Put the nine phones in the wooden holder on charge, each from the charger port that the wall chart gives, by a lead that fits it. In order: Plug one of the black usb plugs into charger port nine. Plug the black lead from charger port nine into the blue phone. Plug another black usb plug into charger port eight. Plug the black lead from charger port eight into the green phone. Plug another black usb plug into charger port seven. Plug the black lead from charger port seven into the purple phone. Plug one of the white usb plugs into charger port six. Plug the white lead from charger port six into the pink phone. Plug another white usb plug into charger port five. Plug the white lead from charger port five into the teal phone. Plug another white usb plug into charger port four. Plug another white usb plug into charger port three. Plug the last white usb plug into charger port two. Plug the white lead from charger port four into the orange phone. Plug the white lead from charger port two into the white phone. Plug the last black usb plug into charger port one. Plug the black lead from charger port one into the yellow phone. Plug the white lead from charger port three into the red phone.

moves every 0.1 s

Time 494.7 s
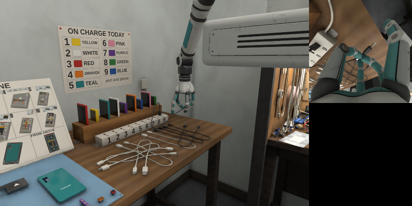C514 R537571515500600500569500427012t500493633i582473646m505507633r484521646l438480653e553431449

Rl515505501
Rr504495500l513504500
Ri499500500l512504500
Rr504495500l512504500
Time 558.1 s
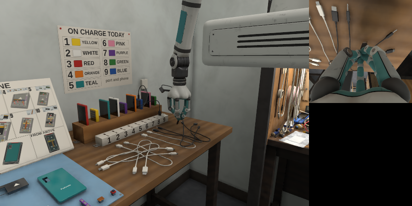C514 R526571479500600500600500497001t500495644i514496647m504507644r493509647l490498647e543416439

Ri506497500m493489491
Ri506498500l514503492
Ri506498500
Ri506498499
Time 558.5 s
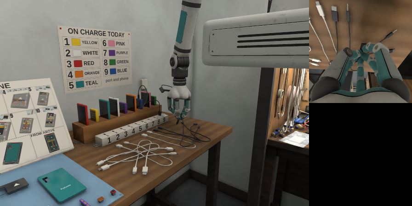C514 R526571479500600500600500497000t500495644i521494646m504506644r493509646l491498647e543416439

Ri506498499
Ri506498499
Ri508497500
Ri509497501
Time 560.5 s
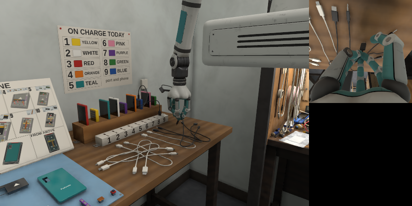C514 R526571479500600500600500497000t500495644i548484647m504506644r493510646l491499647e543416439

hold
hold
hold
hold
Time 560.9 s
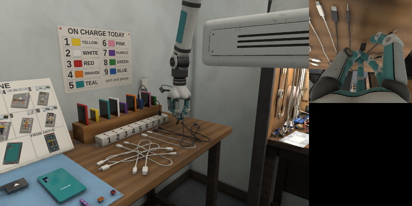C514 R526571479500600500600500497000t500495644i548484647m504506644r493510646l491499647e543416439

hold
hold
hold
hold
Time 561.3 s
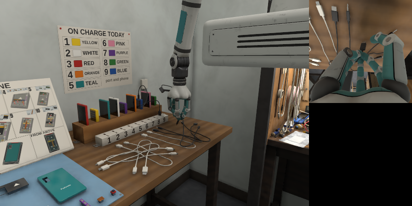C514 R526571479500600500600500497000t500495644i548484647m504506644r493510646l491499647e543416439

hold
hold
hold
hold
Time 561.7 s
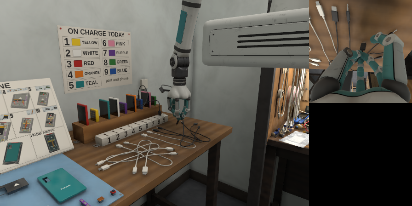C514 R526571479500600500600500497000t500495644i548484647m504506644r493510646l491499647e543416439

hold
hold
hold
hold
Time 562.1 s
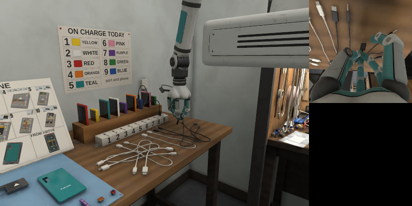C514 R526571479500600500600500497000t500495644i548484647m504506644r493510646l491499647e543416439

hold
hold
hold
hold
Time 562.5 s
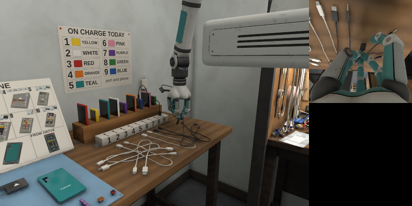C514 R526571479500600500600500497000t500495644i548484647m504506644r493510646l491499647e543416439

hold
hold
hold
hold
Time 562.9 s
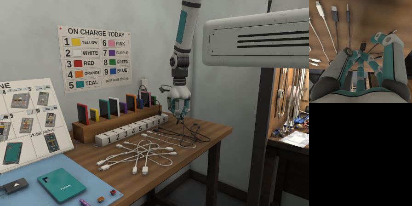C514 R526571479500600500600500497000t500495644i548484647m504506644r493510646l491499647e543416439

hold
R500498500501499500500
R499495501501491499500
R498492502501482498500
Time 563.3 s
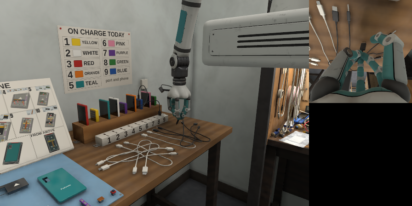C514 R526570479501600501600499502000t500495644i548484647m504506644r493510646l491499647e543415438

R497489503502475497500
R496487503503471496500
R495486504502470495500
R495487505502470495500
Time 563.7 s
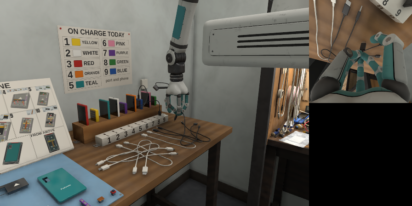C514 R524565481506600505591493542000t500495644i548484647m504506644r493510646l491499647e541412435

R494488506502471495500
R493490506502471494500
R492493508502470493500
R491495509502470493500
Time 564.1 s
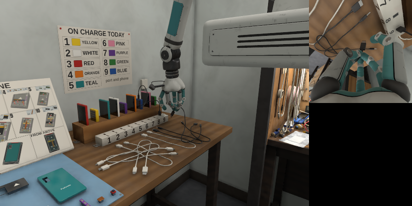C514 R521561485511599511563485576000t500495643i548484647m504506644r493510646l490499647e538411433

R491498509501471493500
R492500509501471493500
R491502509501471492500
R490502510501472492500m493489491
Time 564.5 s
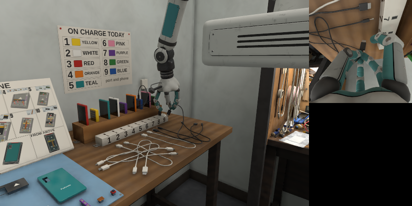C514 R517561489515597518523479595000t500495643i548484647m504506644r493509646l490499647e535413432

R485502514501478493500
R480502518501485495500
R474502524
R472503526500498499500
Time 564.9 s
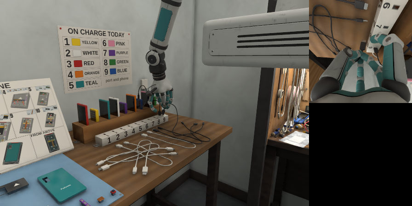C514 R509563497518596523498477597000t500495643i548484647m504506643r493509646l490499647e530419433

R475502523
R482502517500500501500
R491500509
hold
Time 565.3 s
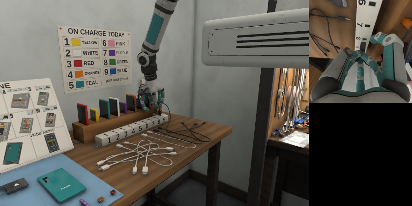C514 R501564505518596522498478597000t500495643i548484647m504506643r493509646l490499647e527426435

hold
hold
hold
hold
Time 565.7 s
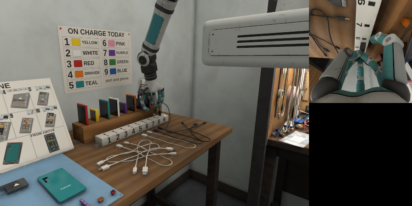C514 R501564505517596523498477597000t500495643i548484647m504506643r493509646l490499647e527426435

hold
hold
hold
hold
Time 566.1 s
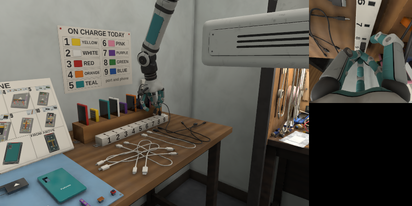C514 R501564505517596523498477597000t500495643i548484647m504506643r493509646l490499647e527426435

hold
hold
hold
hold
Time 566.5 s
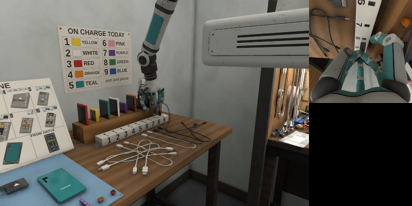C514 R501564505517596523498477597000t500495643i548484647m504506643r493509646l490499647e527426435

Rl514503492
hold
hold
hold
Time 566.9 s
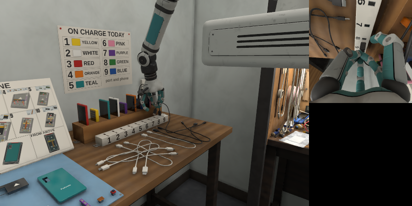C514 R501564505517596523498477597000t500495643i548484647m504506643r493509646l490499648e527426435

hold
hold
hold
hold
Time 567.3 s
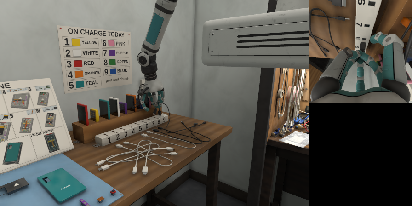C514 R501564505517596523498477597000t500495643i548484647m504506643r493509646l490499648e527426435

hold
hold
hold
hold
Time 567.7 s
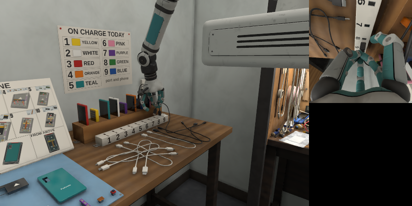C514 R501564505517596523498477597000t500495643i548484647m504506643r493509646l490499648e527426435

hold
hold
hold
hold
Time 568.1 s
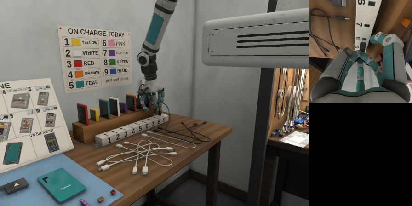C514 R501564505517596523498477597000t500495643i548484647m504506643r493509646l490499648e527426435

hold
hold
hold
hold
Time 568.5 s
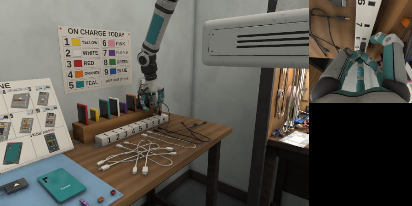C514 R501564505517596523498477597000t500495643i548484647m504506643r493509646l490499648e527426435

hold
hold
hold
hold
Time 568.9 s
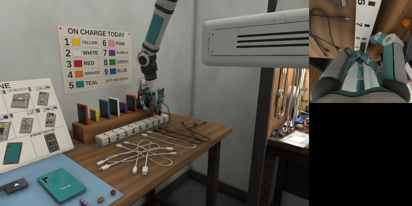C514 R501564505517596523498477597000t500495643i548484647m504506643r493509646l490499648e527426435

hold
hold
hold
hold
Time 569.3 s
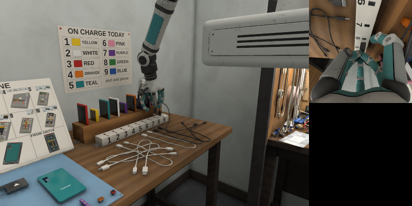C514 R501564505517596523498477597000t500495643i548484647m504506643r493509646l490499648e527426435

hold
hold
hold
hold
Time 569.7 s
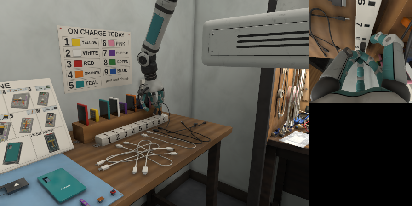C514 R501564505517596523498477597000t500495643i548484647m504506643r493509646l490499648e527426435

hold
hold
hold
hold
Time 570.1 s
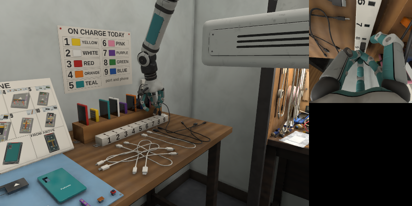C514 R501564505517596523498477597000t500495643i548484647m504506643r493509646l490499648e527426435

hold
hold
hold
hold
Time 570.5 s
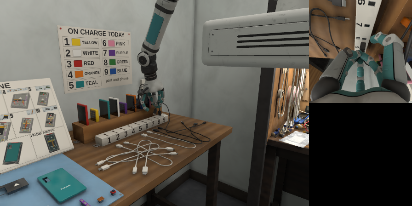C514 R501564505517596523498477597000t500495643i548484647m504506643r493509646l490499648e527426435

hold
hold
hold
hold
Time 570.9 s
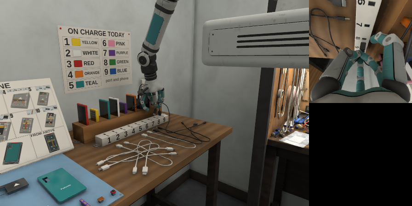C514 R501564505517596523498477597000t500495643i548484647m504506643r493509646l490499648e527426435

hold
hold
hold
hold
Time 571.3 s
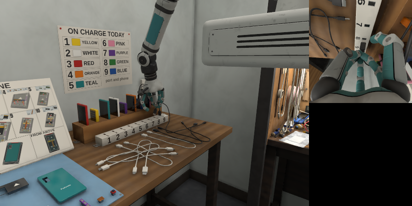C514 R501564505517596523498477597000t500495643i548484647m504506643r493509646l490499648e527426435

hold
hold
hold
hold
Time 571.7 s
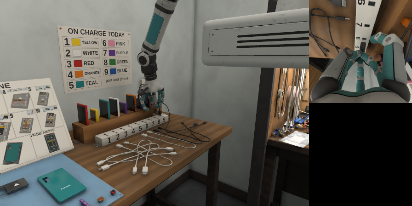C514 R501564505517596523498477597000t500495643i548484647m504506643r493509646l490499648e527426435

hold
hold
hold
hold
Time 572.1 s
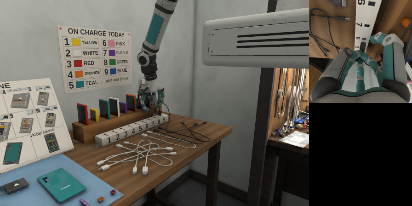C514 R501564505517596523498477597000t500495643i548484647m504506643r493509646l490499648e527426435

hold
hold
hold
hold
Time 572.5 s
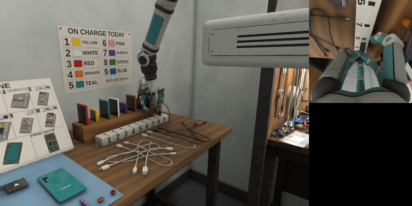C514 R501564505517596523498477597000t500495643i548484647m504506643r493509646l490499648e527426435

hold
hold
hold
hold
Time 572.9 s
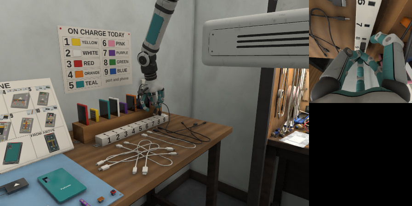C514 R501564505517596523498477597000t500495643i548484647m504506643r493509646l490499648e527426435

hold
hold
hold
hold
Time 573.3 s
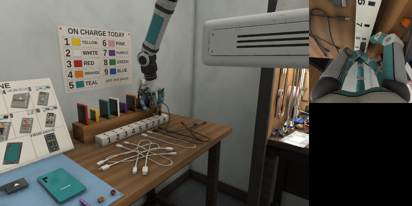C514 R501564505517596523498477597000t500495643i548484647m504506643r493509646l490499648e527426435

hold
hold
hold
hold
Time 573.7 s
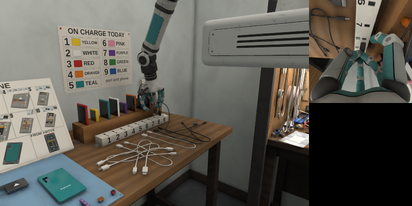C514 R501564505517596523498477597000t500495643i548484647m504506643r493509646l490499648e527426435

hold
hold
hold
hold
